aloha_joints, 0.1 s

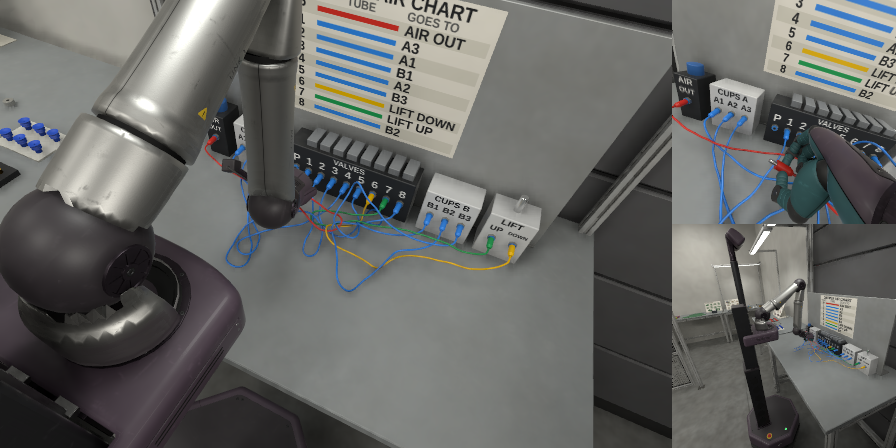R joints 2 60 -4 127 -21 -61 30, 475 52 964, 22 37 -90, 98 -11 19, 2, tips 19 34 106, 18 56 108, 7 45 62, -10 43 55, -22 42 51. Torso joints 882. Base. Camera -39 -272 1584, 61 23 -76, 42 -90 7
[0.031, 1.054, -0.068, 2.220, -0.367, -1.066, 0.518, 0.02, 0.019, 0.034, 0.106, 0.018, 0.056, 0.108, 0.007, 0.045, 0.062, -0.010, 0.043, 0.055, -0.022, 0.042, 0.051, 0.882, 0.000, 0.000, 0.000]

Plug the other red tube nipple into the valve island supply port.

[-0.057, 1.072, 0.004, 2.232, 0.001, -1.109, 0.486, 0.00, 0.019, 0.044, 0.101, 0.022, 0.042, 0.099, 0.007, 0.045, 0.062, -0.010, 0.043, 0.055, -0.021, 0.042, 0.051, 0.882, 0.000, 0.000, 0.000]
